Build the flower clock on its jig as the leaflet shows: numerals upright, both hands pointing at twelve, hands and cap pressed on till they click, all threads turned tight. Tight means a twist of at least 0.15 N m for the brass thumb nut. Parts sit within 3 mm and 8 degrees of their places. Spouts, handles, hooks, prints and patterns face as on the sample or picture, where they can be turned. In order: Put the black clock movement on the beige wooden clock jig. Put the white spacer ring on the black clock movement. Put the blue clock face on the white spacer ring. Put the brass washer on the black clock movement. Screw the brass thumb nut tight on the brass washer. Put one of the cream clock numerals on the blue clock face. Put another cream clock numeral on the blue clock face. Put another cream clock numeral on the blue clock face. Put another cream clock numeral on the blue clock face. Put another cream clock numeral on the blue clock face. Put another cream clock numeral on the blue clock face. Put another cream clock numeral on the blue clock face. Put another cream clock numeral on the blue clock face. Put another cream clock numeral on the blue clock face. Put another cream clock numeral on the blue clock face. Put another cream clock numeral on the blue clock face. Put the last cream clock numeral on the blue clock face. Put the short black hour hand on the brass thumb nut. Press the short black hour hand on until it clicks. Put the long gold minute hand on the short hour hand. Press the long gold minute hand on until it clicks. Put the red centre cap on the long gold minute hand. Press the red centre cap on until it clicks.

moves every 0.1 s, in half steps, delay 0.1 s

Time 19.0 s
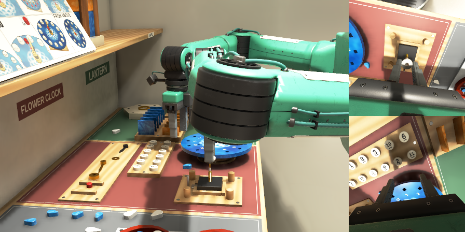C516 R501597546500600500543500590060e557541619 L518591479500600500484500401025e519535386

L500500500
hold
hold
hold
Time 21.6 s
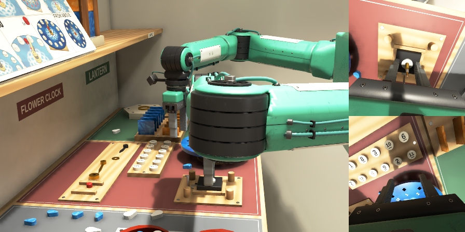C516 R501597546500600500543500590060e557541619 L518605479500600500484500401036e518541386

L504458501500500502524
L510436510
L520430522500504500500
L540454548500508500500e484468552
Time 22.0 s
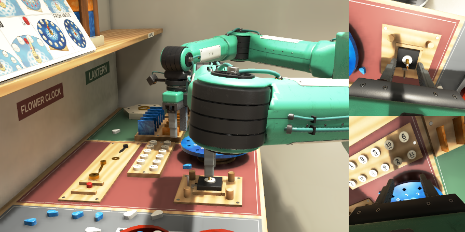C516 R501597546500600500543500590060e557541619 L519597479499600500484500401059e518537387

L560486572500514500500e473480580
L570506584500516500500e470494598
L572512584500516500500e473498603
L574514583500516498500
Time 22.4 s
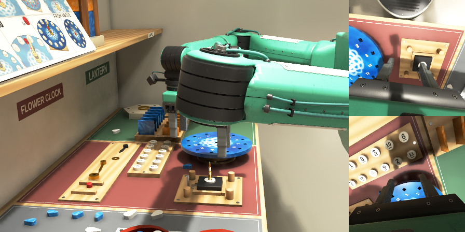C516 R501597546500600500543500590060e557541619 L530592493499600500475500403060e514532402

L573514580500514498500
L569514580500514500500
R502498498 L565512575502514500500
L554510561502512500500
